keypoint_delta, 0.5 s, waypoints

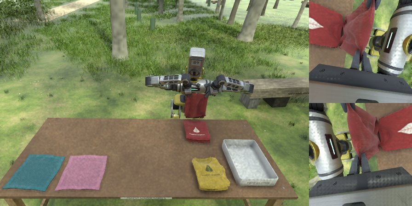R 303 787 1347, 30 87 39, -2 42 -91, 7. L 439 787 1343, -28 87 41, 2 -42 91, 7. Base. Camera 1803, 1 54 84, 100 -2 0

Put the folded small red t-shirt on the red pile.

R497632345500495508500494517 L496631346500497505500495515 B500500500
